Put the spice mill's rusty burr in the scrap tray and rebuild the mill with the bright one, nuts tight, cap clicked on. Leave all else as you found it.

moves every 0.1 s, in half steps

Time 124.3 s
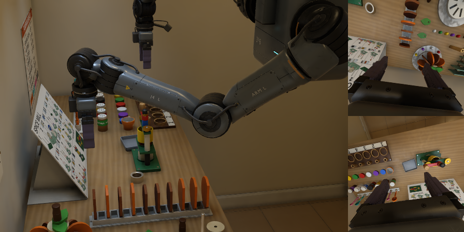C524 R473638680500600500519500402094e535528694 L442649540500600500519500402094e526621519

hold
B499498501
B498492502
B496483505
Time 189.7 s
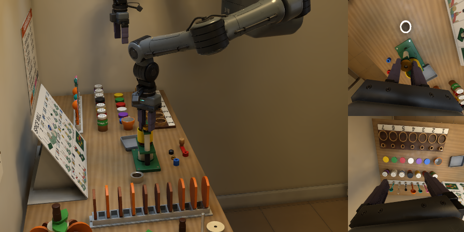C524 R441638770500600500542500409094e498528798 L478682626500600500409500542029e526585579

L500496500500396500500e500498500
L500494500500396500500e500494497
L500494500500404500500e497490500
L502498499500440500500
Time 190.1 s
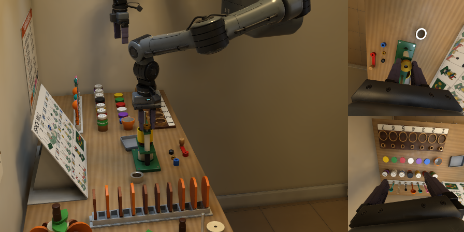C524 R441638769500600500542500409094e498528798 L478681626500600500404500471029e526585579

hold
hold
hold
L500486500e498484497
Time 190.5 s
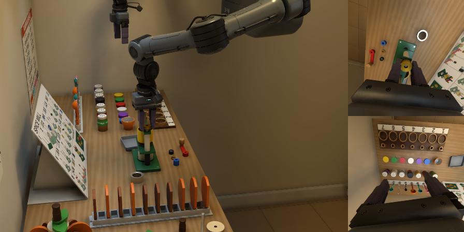C524 R441638770500600500542500409094e498528798 L478681626500600500405500468029e527585579

L500470500e497462492
L505454496500508500500e497450490
L513450490500516500500e507454479
L530464477500522500500
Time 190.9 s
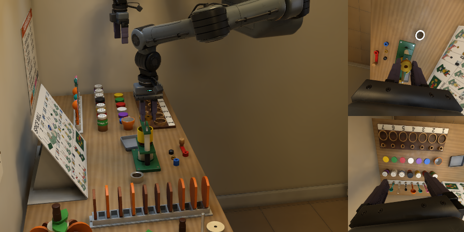C524 R441638770500600500542500409094e498528798 L480671624499600500403499476029e526576577

L549482462499526498500
L563498451500530500500
L573512443502534499500
L575524444502538499500
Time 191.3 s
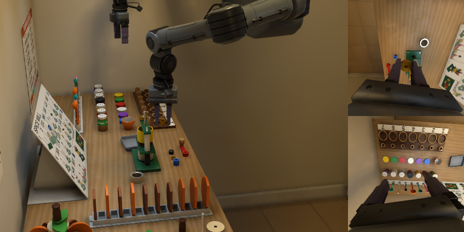C524 R441638769500600500542500409094e498528798 L492671615499600500400499496029e537573564

L571536448500538500500
L562552452500536500500
L554566458499536498500
L543576467500536500500
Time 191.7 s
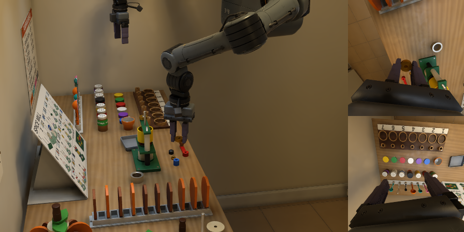C524 R441638769500600500542500409094e498528798 L507684603500600500404500529029e548577556

L533584474500538500500
L522590483498538501500
L513594490498536501500
L506594495500536500500
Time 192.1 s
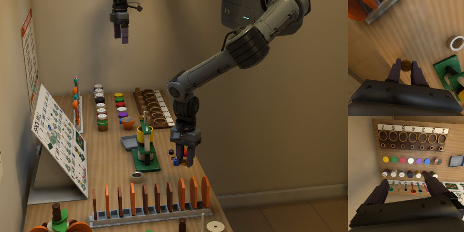C524 R441638770500600500542500409094e498528798 L512705600500600500416501554029e550587556

L502590499501534502500e484544528
L500572500501528502500e482532526
L498552501498522501500
L499532498500514500500
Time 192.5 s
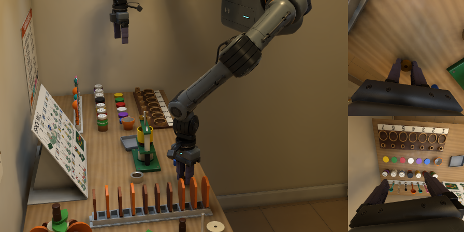C524 R441638770500600500542500409094e497528798 L512720600500600500429500570029e547595562

L500516500500506500513
hold
hold
hold
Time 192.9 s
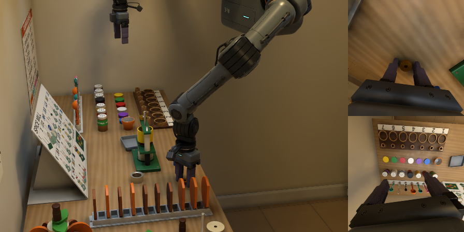C524 R441638770500600500542500409094e497528798 L512721600500600500430500571042e547596563

L500500500
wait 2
L500486500500502500500
L500468500500504500500
L499440498500514500500
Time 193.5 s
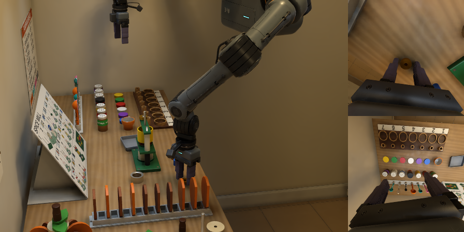C524 R441638770500600500542500409094e498528798 L512717600500600500431500572042e547594562

L500418500500526500500
L499404498500532500500
L500400500500534500500e506428478
L500398503500534500500e505428484
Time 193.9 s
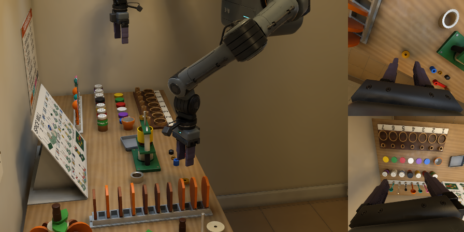C524 R441638769500600500542500409094e498528798 L512697600499600500449500586042e549580556

L498400504500534497500e506428485
L493400511500534497500
L486402518500534500500
L478408530500534500500
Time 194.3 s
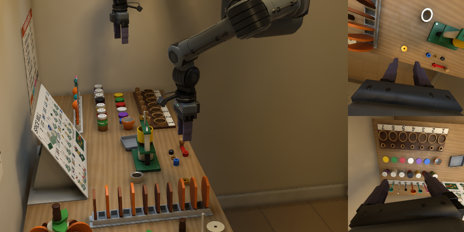C524 R441638769500600500542500409094e498528798 L510674602499600500473500596042e550565554

L466416541499534498500
L456430554499534498500
L450444566500534500500e446458547
L445458573502534499500
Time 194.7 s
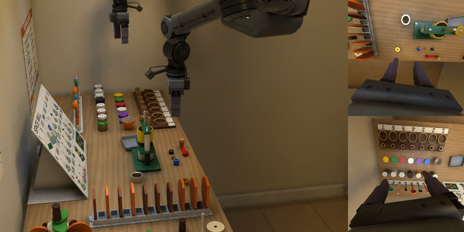C524 R441638769500600500542500409094e498528798 L501658614499600500499500600042e540555562

L439472578502532499500
L439486581500532500500
L437494582500534500500
L439506581500534500500
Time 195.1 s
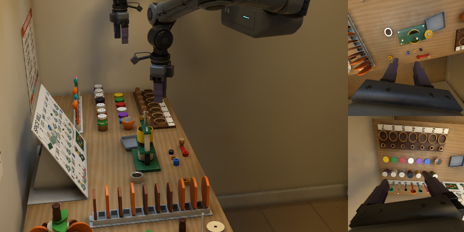C524 R441638770500600500542500409094e498528798 L488654631500600500525500597042e526553578

L442520578500534500500e448506586
L447540572501534502500
L453560560501534502500
L466580541500534500500
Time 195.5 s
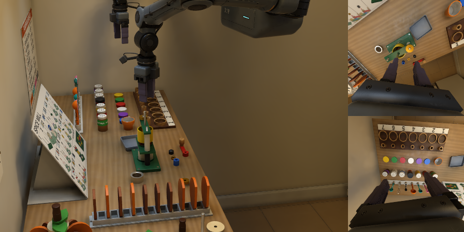C524 R441638769500600500542500409094e498528798 L476663647500600500550500587042e516558597

L481588525498532501500
L490582510500526503500
L496566501501520502500
L500540497501514502500
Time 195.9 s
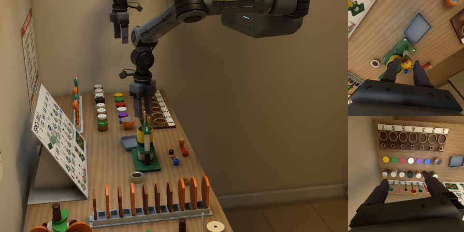C524 R441638770500600500542500409094e498528798 L473680651500600500567500575042e513568605

L502520499500514500500
L502508499500540500500
L500502500500570500500e499488508
Re500502500 L499498498498584501500e498488507
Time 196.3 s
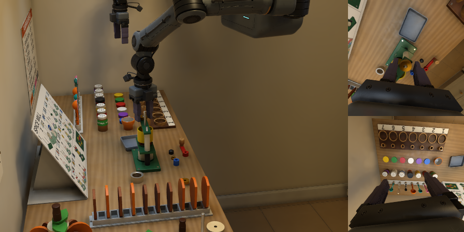C524 R441638769500600500542500409094e498528798 L473683651500600500586500550042e512568607

L500500500500586500500e500496503
L500500500500586500500e499502498
L502500499500586500500e499500498
L500500500500586500500e499502498
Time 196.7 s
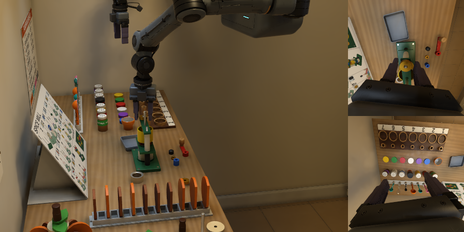C524 R441638770500600500542500409094e498528798 L473683651500600500600500495042e512567607

L500500500500580500500
L502500499500550500500
hold
hold
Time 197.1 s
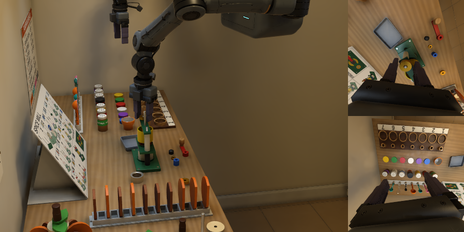C524 R441638769500600500542500409094e498528798 L473683651500600500586500450042e512566607

L500500500500500500460
L500500500500500500460
L500500500500500500460
hold
hold
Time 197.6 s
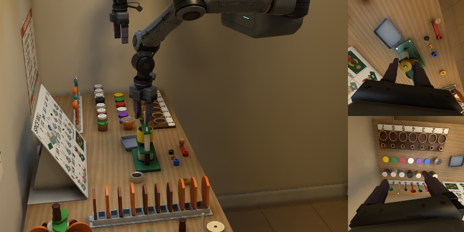C524 R441638770500600500542500409094e498528798 L473683651500600500586500450033e512566608

L498500501500500500467
hold
hold
hold
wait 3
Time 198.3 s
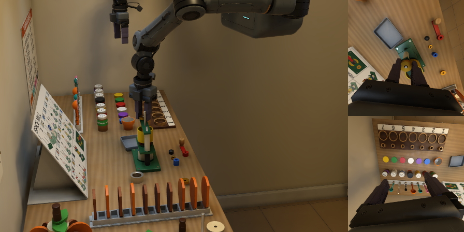C524 R441638770500600500542500409094e498528798 L473683651499600500586501449028e512566608

L502500499500452500500
L502500499500406500500
L502500499502392499500
L502500499502392499500
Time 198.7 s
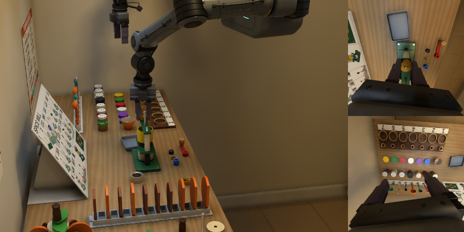C524 R441638770500600500542500409094e498528798 L473683651499600500599501513028e513571604

L502500499500392500500
L502500499500390500500
L502500499502392499500
L502500499502392499500
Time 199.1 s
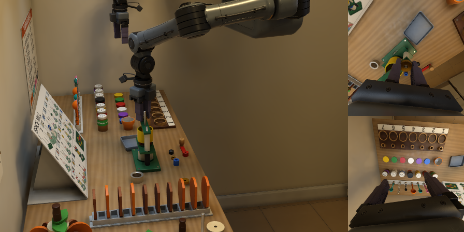C524 R441638770500600500542500409094e498528798 L473683651499600500557500582028e515579601

L502500499500392500500
L502500499500390500500
L502500499502392499500
L503500500502392499500e504516499
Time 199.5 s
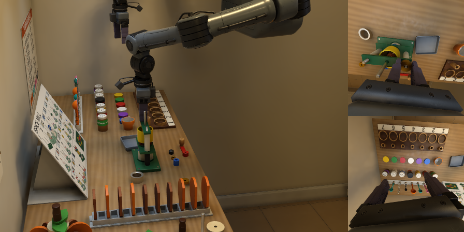C524 R441638770500600500542500409094e498528798 L473683651500600500477500597028e517586599

L503500500500390500500e503502498
L503500500500390500500e502500499
L503500500500392500500e500500500
L503500500500392500500e502504499
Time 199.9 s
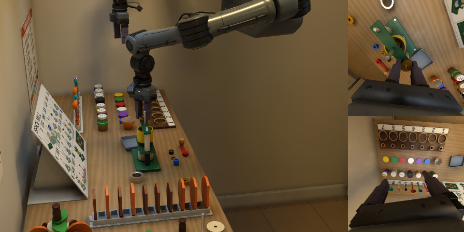C524 R441638770500600500542500409094e498528798 L473683651500600499412500548028e517587600

L503500500501392502500e499498498
L503500500501392502500e500498497
L503500500501392502500e500500497
L503500500500392500500e502498496
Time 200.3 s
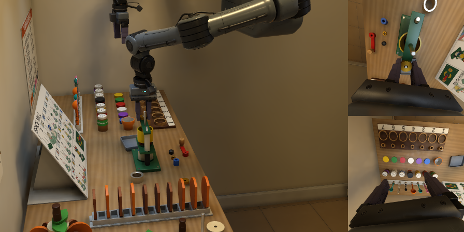C524 R441638770500600500542500409094e498528798 L473683651500600500405500468028e517587599

L501500502500390500500e502502499
L501500502500390500500e500498500
L501500502500392500500e502500499
L501500502500392500500e502500499
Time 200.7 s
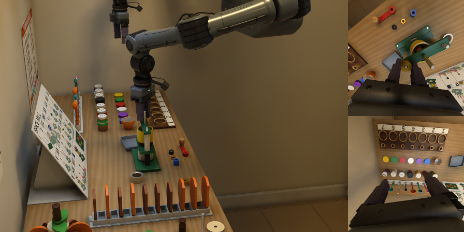C524 R441638769500600500542500409094e498528798 L473682651500600500460500408028e517587599

L500500500501392502500
L500500500501400502510e506518495
L500500500500438500500
L500500500502478499500
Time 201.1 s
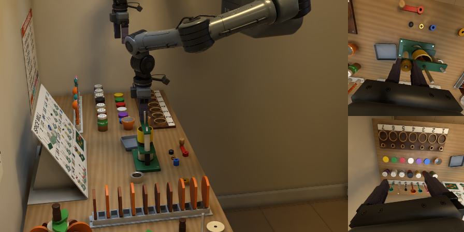C524 R441638769500600500542500409094e498528798 L473682651500600499518500402029e518590599

hold
hold
L500500500
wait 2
L500500500500546500500
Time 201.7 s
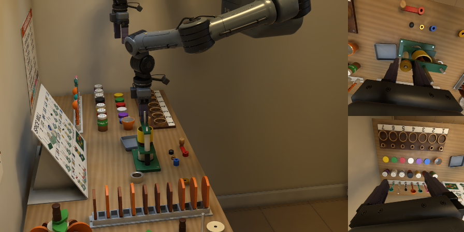C524 R441638769500600500542500409094e498528798 L473682651500600500518500402038e518590599

L500500500500592500500
L500500500500608500500
L501500502500610500500e491466505
L500500500500608500500
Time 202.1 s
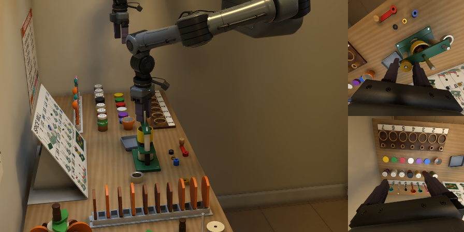C524 R441638770500600500542500409094e498528798 L473683651500600500454500411038e516584600

L499500498498608501500
L500500500500610500500e492464509
L501498502500608500500
L500498500500608500500
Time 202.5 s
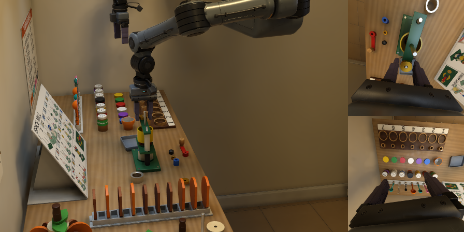C524 R441638770500600500542500409094e498528798 L473682651500600500401500485038e514577602

L500500500500608500500
L500500500500608500500e492460519
L500500500500608500500
L500500500500608500500e494476515
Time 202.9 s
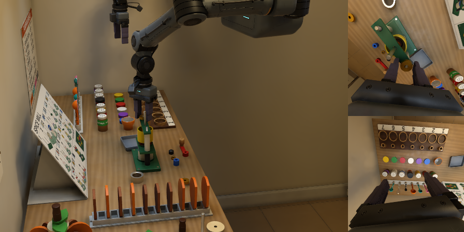C524 R441638770500600500542500409094e498528798 L473682651500600500422500563038e513569606

Re499498498 L500500500500608500500e498488507
L500500500500608500500e500496503
L500500500500608500500e500500500
L500500500500608500500e500500500
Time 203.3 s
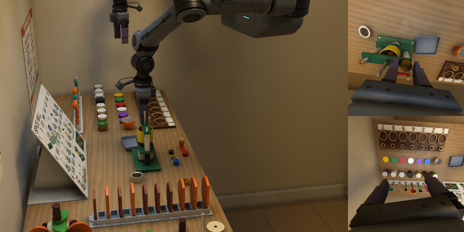C524 R441638770500600500542500409094e498528798 L473683651500600500494500600038e512567607

L500500500500608500500e498498501
L500500500500608500500e500500500
L500498500500608500500e499502498
Re497498500 L500500500500608500500e500504497
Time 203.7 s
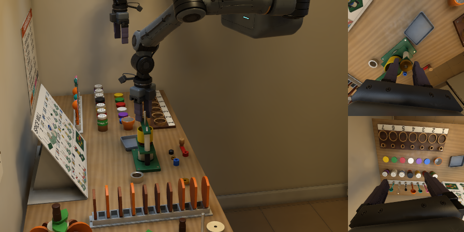C524 R441638770500600500542500409094e498528798 L473682651500600500570500572038e512567607

L500500500500608500500e500500500
L500502500500608500500e500498503
Re501500502 L500500500500610500500e500496500
L500498500500610500500e499500498
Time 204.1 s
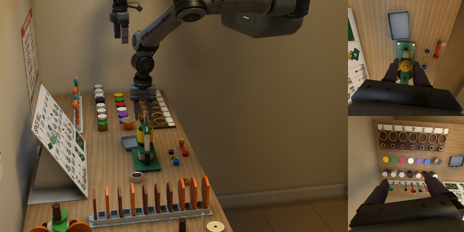C524 R441638770500600500542500409094e498528798 L473683651500600500600500507038e512567607

L500500500500600500500
L500500500500562500500
hold
hold
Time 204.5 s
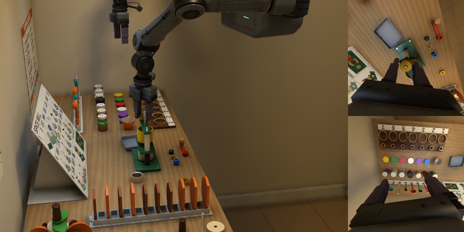C524 R441638770500600500542500409094e498528798 L473682651500600500587500450038e512565608

L500502500500500500462
hold
L500500500
hold
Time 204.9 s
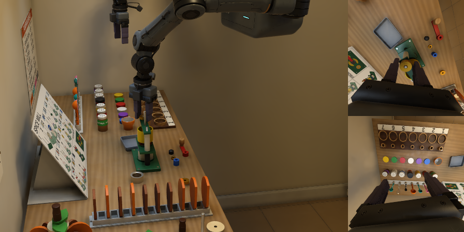C524 R441638770500600500542500409094e498528798 L473683651500600500586500450034e512565608

hold
hold
hold
hold
L500500500500454500500
